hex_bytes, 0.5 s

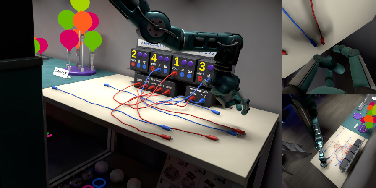R 366 283 803, 57 82 2, 82 -57 2, 32, tips 0 30 107, 19 11 153, -19 11 152. Base. Camera 367, 2 29 96, 100 -8 0

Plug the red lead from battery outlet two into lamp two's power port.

7B27F5859800800800C8D800800800800800800800800800800800800
